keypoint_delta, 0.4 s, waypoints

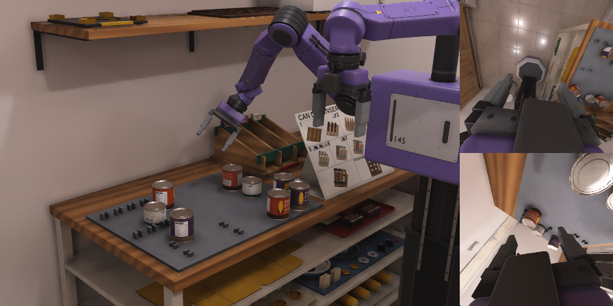R -51 522 1704, -56 75 -36, 83 54 -17, 86. L 233 311 1129, 0 100 0, -70 0 71, 94. Base. Camera 1599, 0 31 95, 100 -1 0

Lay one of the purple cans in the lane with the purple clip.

R467519371496479478492433411 L500500500 B500500500
